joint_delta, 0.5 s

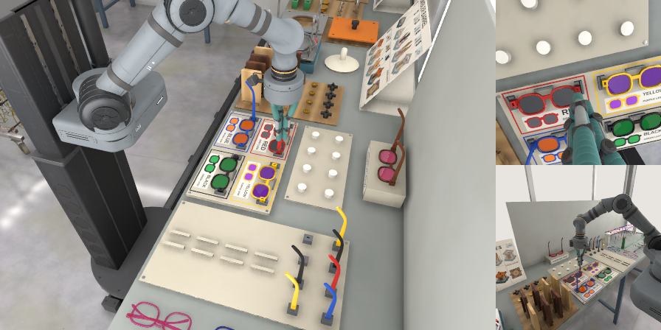R joints 50 -83 40 84 -18 64 -13, 525 118 83, 3 0 -100, 50 -86 1, 5. Torso joints 730. Camera 657 -666 768, -20 67 -72, 96 28 0

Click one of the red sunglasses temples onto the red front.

R504496513504506480507495
